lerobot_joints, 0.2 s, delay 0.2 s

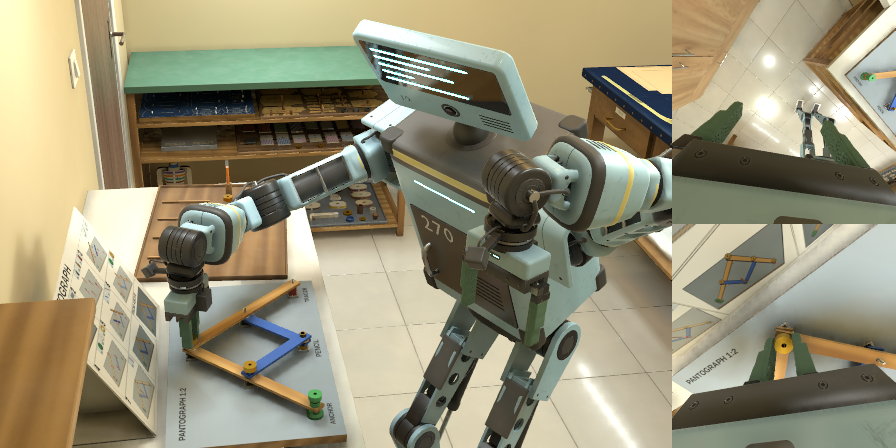R joints 92 19 -56 61 59 -103 83, 629 -194 70, -1 0 -100, -77 -63 1, 23. L joints 1 132 34 84 128 -99 18, 452 418 389, 0 0 -100, 0 -100 0, 110. Torso joints 444. Base. Camera 1245 1063 1067, -54 -70 -47, -79 61 1
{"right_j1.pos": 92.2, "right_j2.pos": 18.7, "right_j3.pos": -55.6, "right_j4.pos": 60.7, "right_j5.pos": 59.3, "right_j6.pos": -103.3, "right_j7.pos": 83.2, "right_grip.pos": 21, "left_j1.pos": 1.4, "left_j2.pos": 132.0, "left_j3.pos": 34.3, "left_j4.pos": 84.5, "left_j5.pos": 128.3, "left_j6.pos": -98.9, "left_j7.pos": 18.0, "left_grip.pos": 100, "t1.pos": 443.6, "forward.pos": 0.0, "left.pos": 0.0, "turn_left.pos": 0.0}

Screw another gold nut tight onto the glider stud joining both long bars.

{"right_j1.pos": 89.3, "right_j2.pos": 16.9, "right_j3.pos": -49.4, "right_j4.pos": 60.6, "right_j5.pos": 53.4, "right_j6.pos": -105.7, "right_j7.pos": 133.1, "right_grip.pos": 14, "left_j1.pos": 1.2, "left_j2.pos": 132.0, "left_j3.pos": 34.2, "left_j4.pos": 84.6, "left_j5.pos": 128.3, "left_j6.pos": -98.8, "left_j7.pos": 18.0, "left_grip.pos": 100, "t1.pos": 444.8, "forward.pos": 0.0, "left.pos": 0.0, "turn_left.pos": 0.0}
